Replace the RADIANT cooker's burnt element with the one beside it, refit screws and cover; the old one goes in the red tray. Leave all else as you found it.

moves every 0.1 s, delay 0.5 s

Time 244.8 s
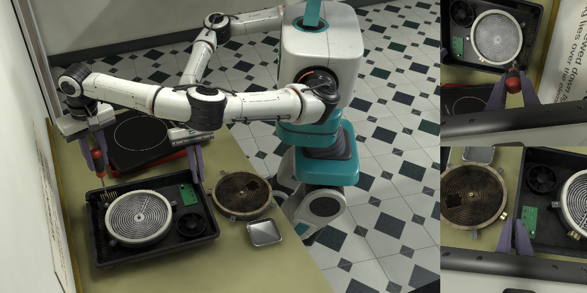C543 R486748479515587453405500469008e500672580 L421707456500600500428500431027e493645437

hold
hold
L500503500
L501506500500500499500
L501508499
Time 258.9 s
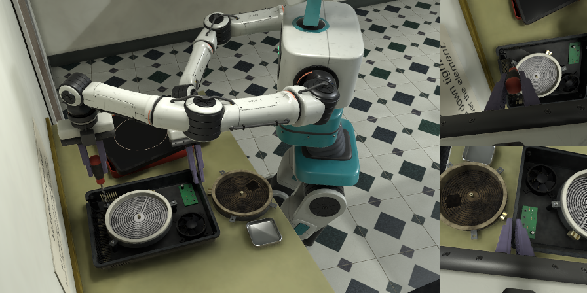C543 R486748479515587453405500469008e500672580 L420713455500600500599500510027e492651436

L500504500500556500500e500499499
L500504500500553499500
L500504500500533499500
L500504500500512500500
hold
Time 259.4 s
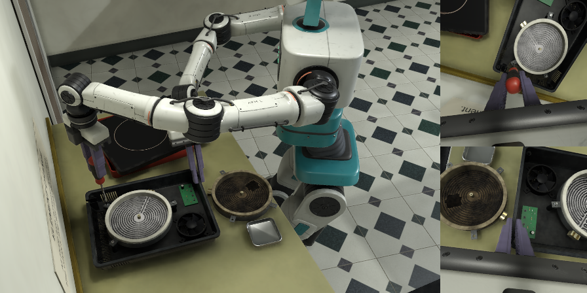C543 R486748479515587453405500469008e500672580 L420713455500600500559500419027e492652436

hold
L500499499500495500500
L500496499500486500500
L500495499501469500500
L500497500500453500500
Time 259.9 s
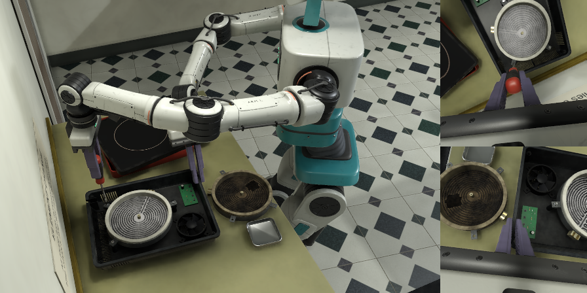C543 R486748479515587453405500469008e500672580 L420713455500600499503499400027e492652436

L500499499500447500500
L500500500500446500500
L500500500500445500500
L500500500500445500500
L501500500500445500500
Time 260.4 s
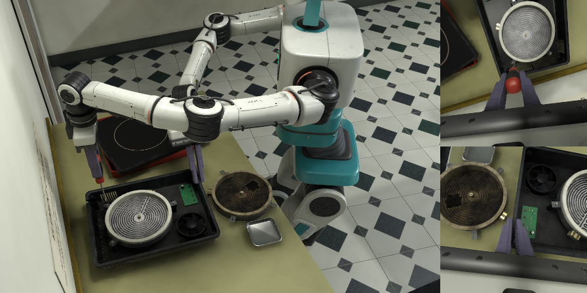C543 R486748479515587453405500469008e500672580 L420712455500600500537500407027e492651436

L501500499500445500500
L500499500500445500500e502495500
L500499500500445501500
L500499500500445501500
L501500500500445500500
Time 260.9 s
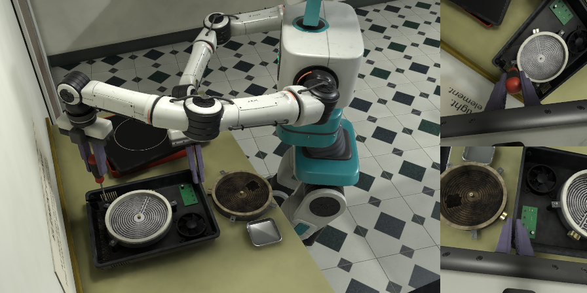C543 R486748479515587453405500469008e500672580 L420712455500600500599500484027e492651436

L501500500500445500500
L500500501500445500500
L500500500500445500500
L500500500500445500500
L500500501500445500500
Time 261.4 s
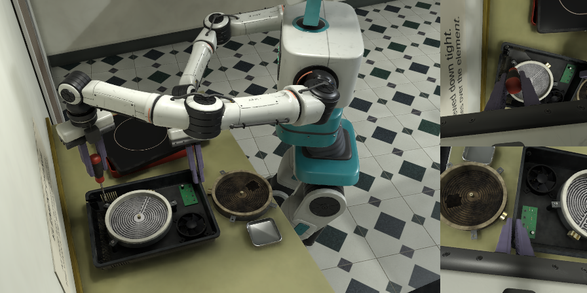C543 R486748479515587453405500469008e500672580 L420712455500600500563500577027e493649436

L500500501500445500500
L500499501500445500500e501495501
L500499500500445500500
L499500500500445500500
L499501500500449500500
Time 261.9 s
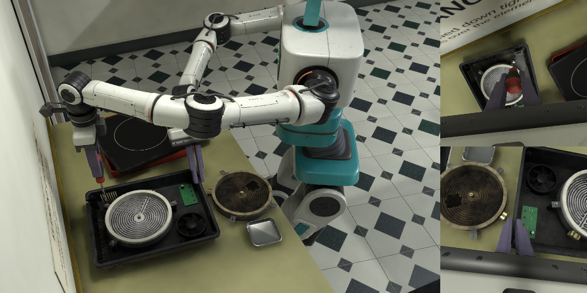C543 R486748479515587453405500469008e500672580 L420712455500600500465500594027e493649436

L500501500500468500500
L500500500500489500500
L500500500500498500500
hold
hold
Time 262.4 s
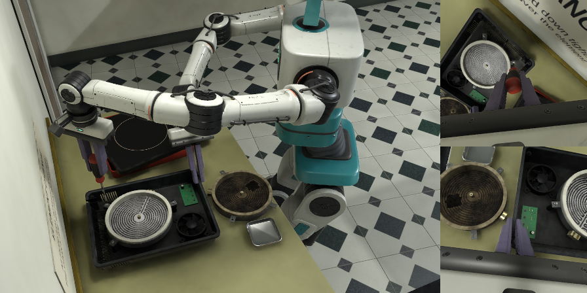C543 R486748479515587453405500469008e500672580 L420712456500600500401500517027e493648436

L500504499
L501507499500501500500
L501505500500506500500
L500504500500514500500
L500504500500531499500
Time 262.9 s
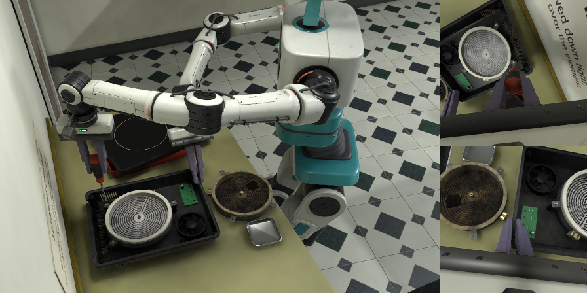C543 R486748479515587453405500469008e500672580 L420712456500600500400500498027e493647436

L500504499500547499500
L501504499500555500500
L501504499500556500500
L500504499500556500500
L500504499500556499500
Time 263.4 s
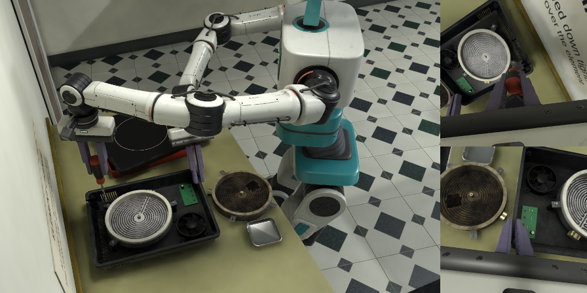C543 R486748479515587453405500469008e500672580 L420713456500600500401500514027e493648436

L500504499500555499500
L500504499500555500500e500500499
L500504499501556500500
L500504499500556500500
L500504499500556500500
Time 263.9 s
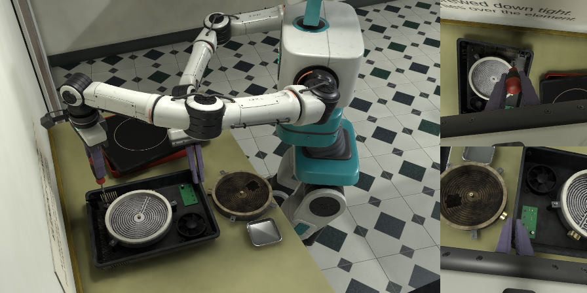C543 R486748479515587453405500469008e500672580 L420713455500600500460500592027e493650435

L500504499500556499500
L499504499500556499500
L499504499500556499500
L500504499500555500500
L500504500500555500500
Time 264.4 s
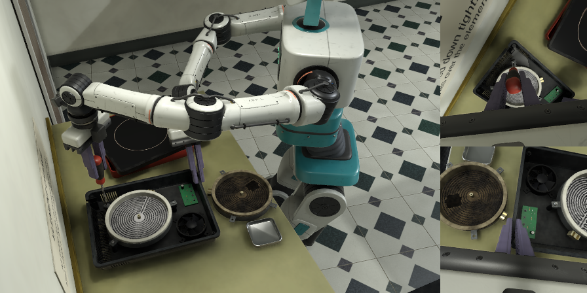C543 R486748479515587453405500469008e500672580 L420713455499600500559501581027e493650435

L500504500500556500500
L499504500500556499500
L499504500500556499500
L500504500500556500500
L500504500500556500500
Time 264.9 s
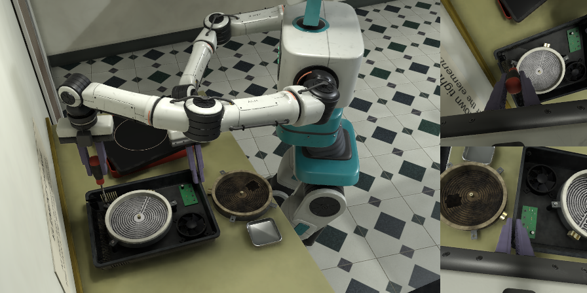C543 R486748479515587453405500469008e500672580 L420713455500600500599500490027e493651435

L500504500500552500500e500500499
L500504500500532500500e499498500
L500504500500512500500
hold
hold
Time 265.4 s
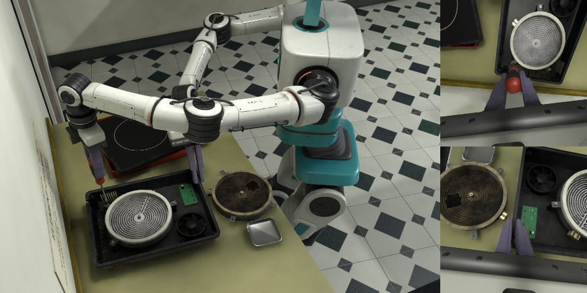C543 R486748479515587453405500469008e500672580 L420713455500600500540500409027e492652436

L500499499500494499500
L500496499500485499500
L500495499500471500500
L500496500500458500500
L500499500500452500500
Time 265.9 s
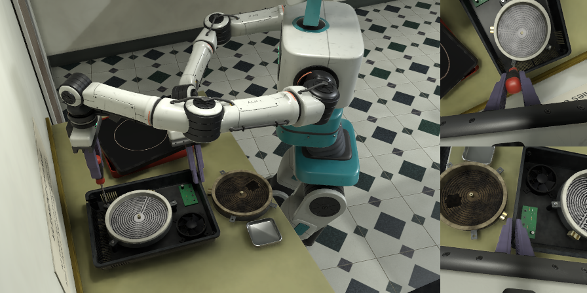C543 R486748479515587453405500469008e500672580 L420713455500600500502500400027e492651436

L500500500500450500500
L501500500500450500500
L500500500500450500500
L500500500500451501500
L500500500500451501500
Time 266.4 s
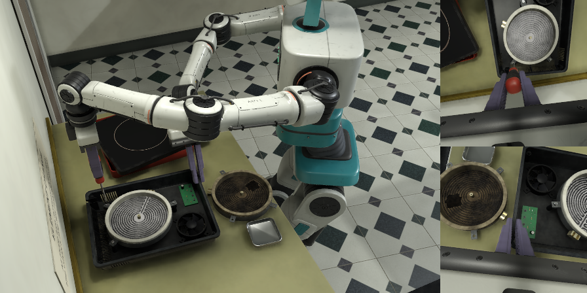C543 R486748479515587453405500469008e500672580 L420712455500600500551500414027e492651437

L501499500500450500500
L501499500501450500500
L500500500500450500500e502495500
L500500500500450500500
L500499500500450500500
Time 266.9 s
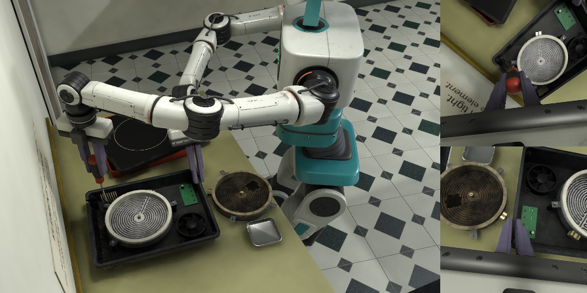C543 R486748479515587453405500469008e500672580 L420712455500600500600500491027e492651436

L500500500500451500500
L500500500500451500500
L501501501500454500500
L501501500500471500500
L500500500
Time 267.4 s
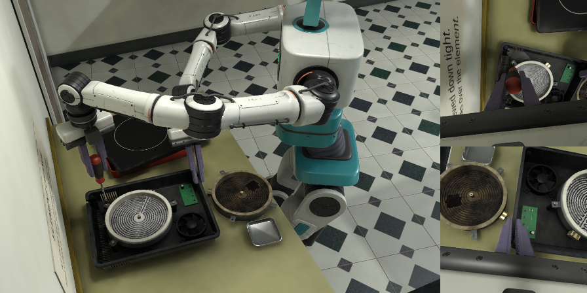C543 R486748479515587453405500469008e500672580 L420712455500600500565500576027e493649436

L500499500500498500500
hold
hold
L499504499
L499507499500501500500
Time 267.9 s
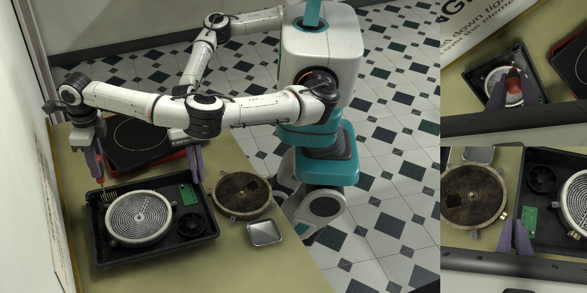C543 R486748479515587453405500469008e500672580 L420712455500600500499500600027e493649436

L500506499500506500500
L500504500500514500500
L500504499500529500500
L500504499500543500500
L500504499500549500500
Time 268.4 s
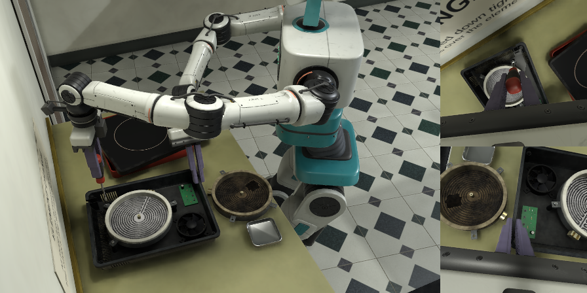C543 R486748479515587453405500469008e500672580 L420713455500600500498500600027e493650436

L500504499500550500500
L499504499500551500500
L499504499500551500500
L499504500500550500500
L500504500500550500500
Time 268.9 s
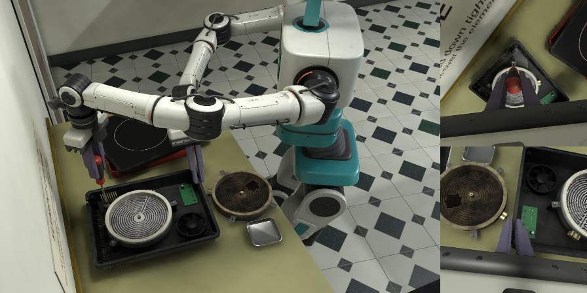C543 R486748479515587453405500469008e500672580 L420713455500600500547500588027e493650435

L500504500500551500500
L500504500500552500500
L499504500500552500500e501499500
L499504500500550500500
L500504500500539500500
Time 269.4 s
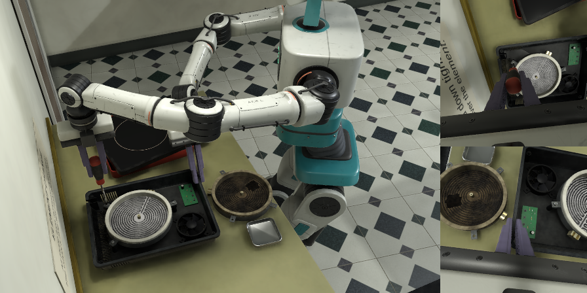C543 R486748479515587453405500469008e500672580 L420713455500600500599500515027e492651436

L500504500499527500500
R500500500500500500500 L499500500500491500500
hold
hold
L500500500
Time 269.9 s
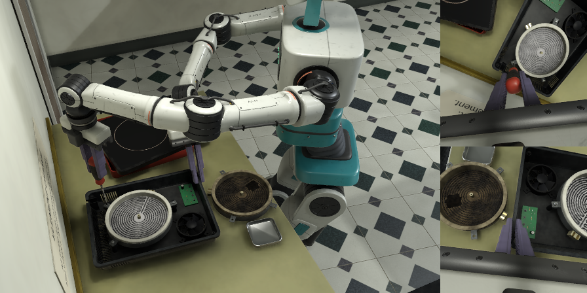C543 R486748479515587453405500469008e500672580 L420713455500600500573500432027e492651436

hold
L500501500500502500500
L500503500500507500500
L500504500500512501500
L500504500500516501500
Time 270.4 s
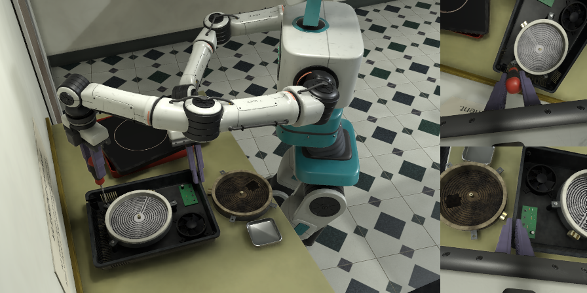C543 R486748479515587452405499469008e500672580 L420713455500600500575500434027e492651436

L500504500500518500500
L499504500500518500500
L500504500500516500500
L500504500500510500500
hold
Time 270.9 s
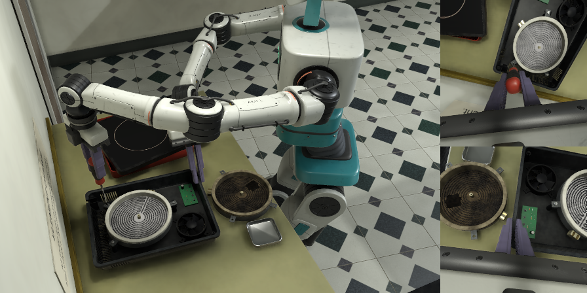C543 R486748479515587452405499469008e500672580 L420713455500600500566500425027e493651435

hold
L500503500500500500500
L500502500500497500500
L500500500500497500500
L500498500500498500500
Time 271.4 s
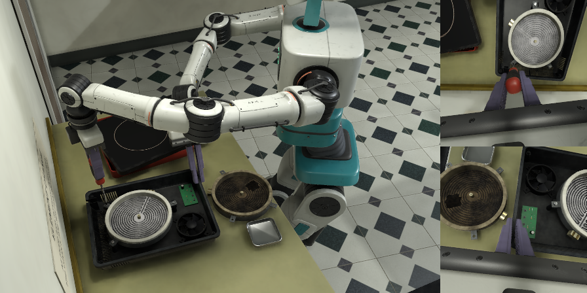C543 R486748479515587452405499469008e500672580 L420713455500600501551501414027e492652436

L500494500
L500491500
L500493500
hold
hold
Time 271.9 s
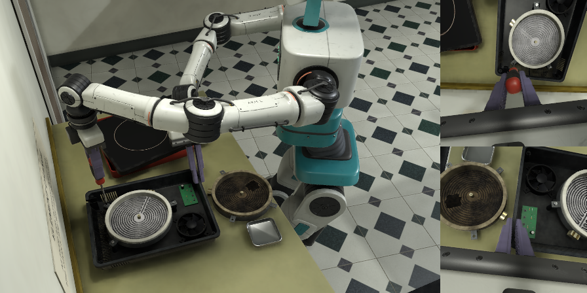C543 R486748479515587452405499469008e500672580 L420713455500600500554500416027e492652436

hold
L500494500500497500500
L501490499500493500500
L503491497500482500500
L505495494500470500500
L506498491500458500500
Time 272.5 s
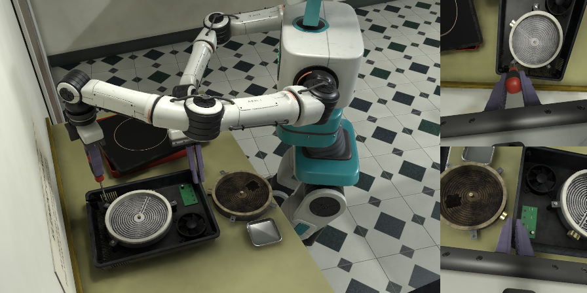C543 R486748479515587452405499469008e500672580 L420710455500600500554500416027e492650436

L507500491500451500500
L508500490501447500500
L508499490501446500500e507495488
L508499490500446499500
L508500491500446499500
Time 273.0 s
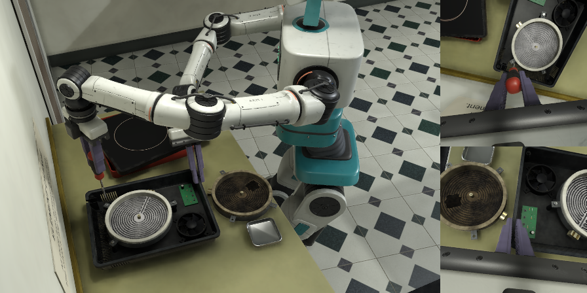C543 R486748479515587452405499469008e500672580 L421707453500600500580500440027e494649433

L508500490500445500500
L509499490500445500500
L508499490500446500500
L507500490500446500500
L506500489500445500500e507496492
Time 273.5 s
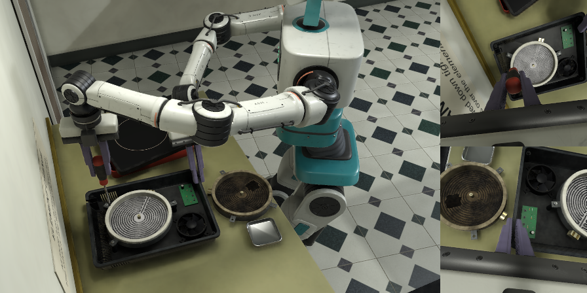C543 R486748479515587452405499469008e500672580 L426707448500600500594500535027e498648427

L506500489500445499500
L505499489500446500500
L503500488500446500500
L502499488500445500500
L502499487500445500500
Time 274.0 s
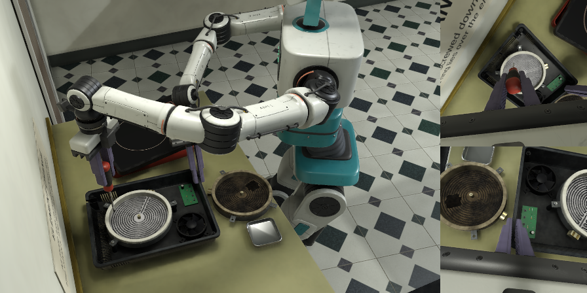C543 R486748479515587452405500469008e500672580 L430707442500600500517500598027e502647421

L501500486500446500500
L499500486500446500500e501495500
L498500486500445499500
L497499487500445500500
L497500486499447500500
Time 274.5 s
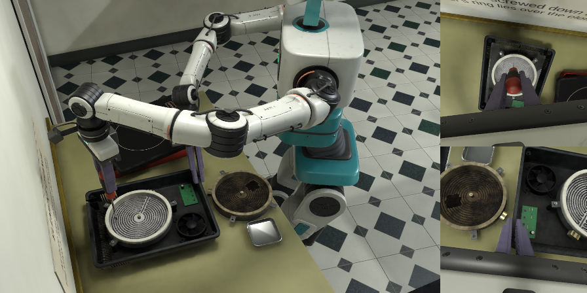C543 R486748479515587452405500469008e500672580 L432707436500600500424500565027e505647418

L498499486499449500500
L498500489500456500500
L498501490500465500500
L499506494500477500500
L500509498500489500500
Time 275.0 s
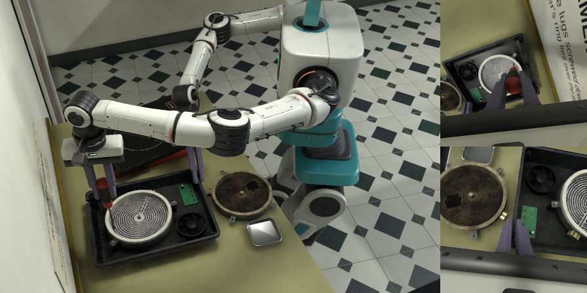C543 R486748479515587452405500469008e500672580 L431707428500600500405500467027e505645418

L500507499500496500500
hold
L500500500
hold
L500500500
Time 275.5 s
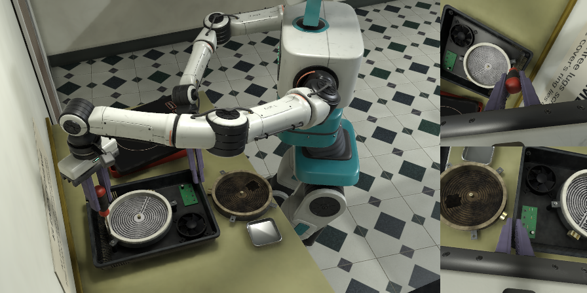C543 R486748479515587452405499469008e500672580 L430708423500600500445500417027e505646418

L500503500
L500506500
L500508500
L500508500500503500500
L500505500500521500500
L500503500500541500500
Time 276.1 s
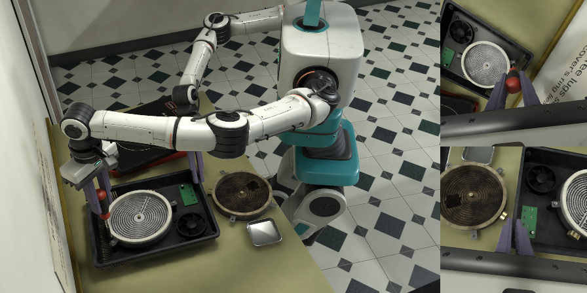C543 R486748479515587452405499469008e500672580 L430710423500600500446500416027e505647418

L500503500500551500500
L501503500500552500500
L501503500500552500500
L500503499501552500500e499499500
L500503499500552499500
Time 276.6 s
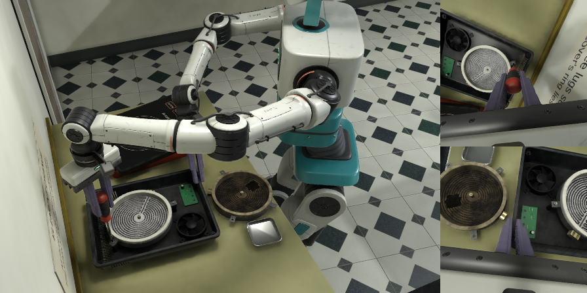C543 R486748479515587452405499469008e500672580 L430712423500600500423500436027e505648417

L501503500500553500500
L501503500500553500500
L501503499500552500500
L500503499500552500500
L500503499500552500500
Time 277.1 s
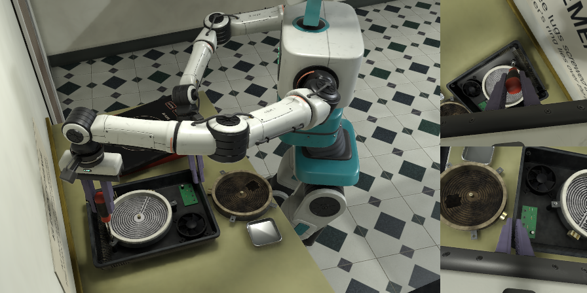C543 R486748479515587452405499469008e500672580 L430712423500600500404500529027e505649417

L500503499500552500500
L500503499500553500500
L500503499500553500500
L500503499500552500500e500501499
L499503499500552500500
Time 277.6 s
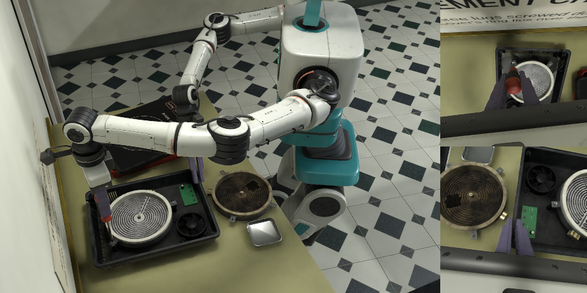C543 R486748479515587452405499469008e500672580 L431712423500600500471500596027e506650416

L499503499500552500500
L499503500500552500500
L499503500500553500500
L499503500500553500500
L499503500500552500500e501499500
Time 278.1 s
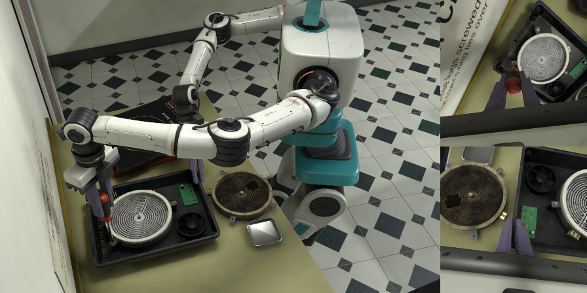C543 R486748479515587452405499469008e500672580 L431713422500600500564500577027e506651416

L499503500500552500500
L499503500500552500500
L499503500500552500500
L500503500500553500500
L500503500500553500500
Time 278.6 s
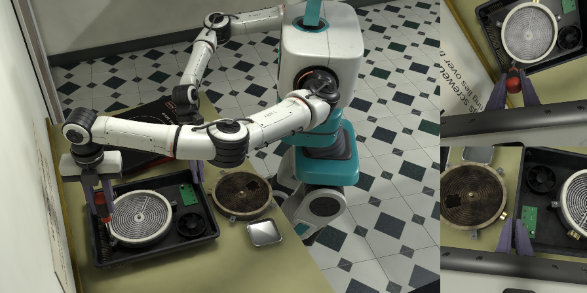C543 R486748479515587452405499469008e500672580 L430713422500600500599500490027e505651416

L500503500500549500500
L499503500500530500500
L499503500500511500500
hold
hold
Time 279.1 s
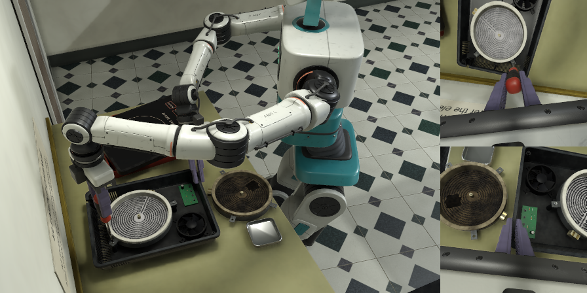C543 R486748479515587452405499469008e500672580 L430713422500600500547500411027e505652416

L500499499501494500500
L500495499501485500500
L500495500500468500500
L500497500500453500500e500494501
L500499500500447500500
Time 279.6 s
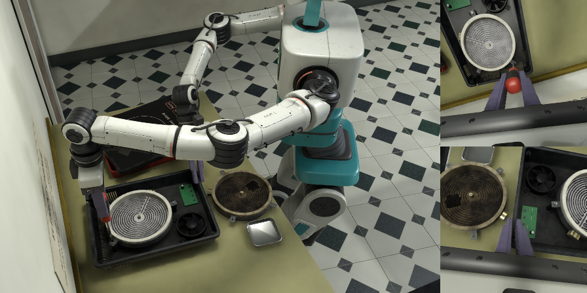C543 R486748479515587452405499469008e500672580 L430713422500600500521500402027e505652417

L500499500500446500500
L500500500500445500500
L500500500500445500500
L501500500500445500500
L501500500500445500500
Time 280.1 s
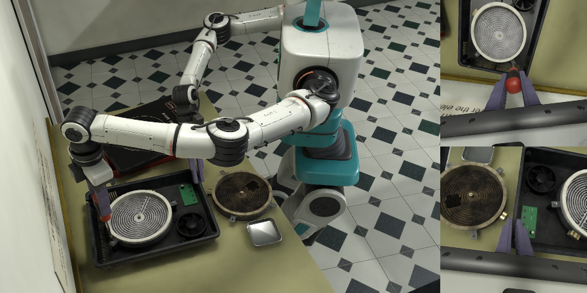C543 R486748479515587452405499469008e500672580 L430711422500600500577500436027e505651417

L500500499500445500500
L500500500500445500500
L501499501500445500500e503496499
L501499500500445500500
L500500500500445500500
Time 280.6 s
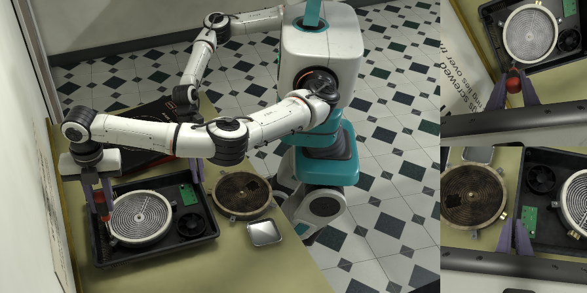C543 R486748479515587452405499469008e500672580 L431711422500600500594500534027e505651417

L500501501500445500500
L500500501500445500500
L500499500500445500500
L500500500500445500500e499496501
L500500500499445500500
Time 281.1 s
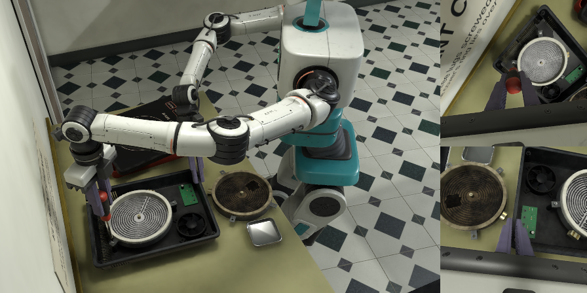C543 R486748479515587452405499469008e500672580 L431711422500600500518500598027e505650417

L500499501500445500500
L499500501500445500500
L499500500500445500500
L499502500500449500500
L500504500500468500500
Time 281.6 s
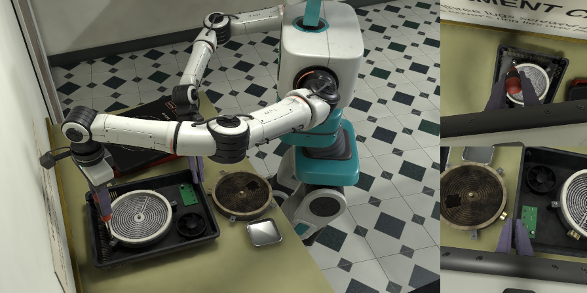C543 R486748479515587452405499469008e500672580 L431711422500600500424500565027e505649417

L501507500
L500505500500505500500
L500504499500515500500
L500504499500532499500
L500504499500547499500e500500501
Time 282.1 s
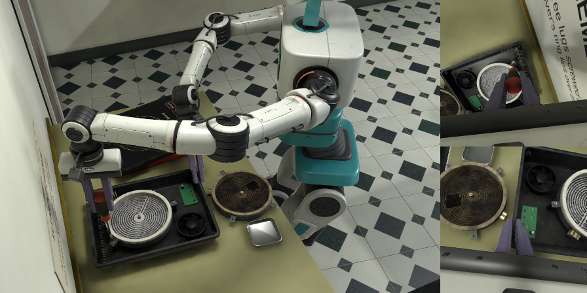C543 R486748479515587452405499469008e500672580 L430712423500600500402500481027e505649417

L501504499500554500500e500498499
L501504499500556500500e501501498
L501504499500556500500
L500504499500556500500
L500504499500557500500
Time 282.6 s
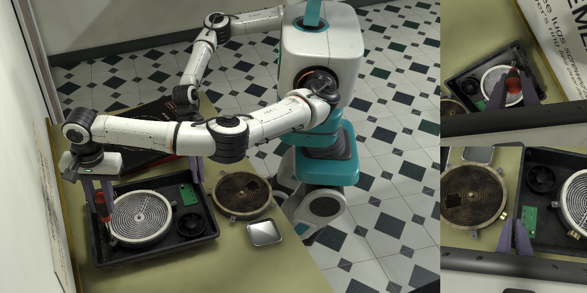C543 R486748479515587452405499469008e500672580 L430713423500600500403500523027e505649417

L500504499500557500500
L500504499500556500500
L500504499500556500500
L499504499500556500500
L499504499500556500500
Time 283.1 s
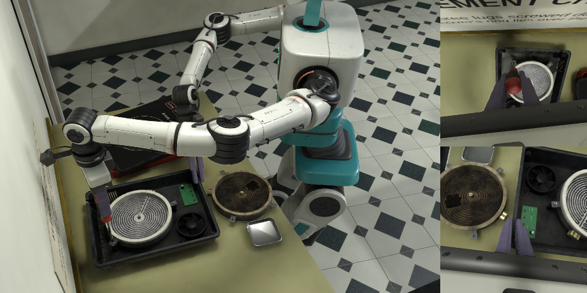C543 R486748479515587452405499469008e500672580 L431713423500600500471500596027e505650417

L499504499500556500500e500500500
L499504499500557500500e500499500
L499504500500557500500
L499504500500556500500
L499504500500556500500
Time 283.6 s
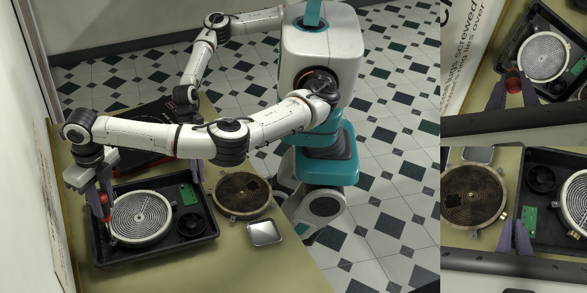C543 R486748479515587452405499469008e500672580 L431713422500600500568500573027e505651416

L499504500500556500500
L499504500501556500500
L499504500501556500500
L500504500500556500500
L500504501500553500500
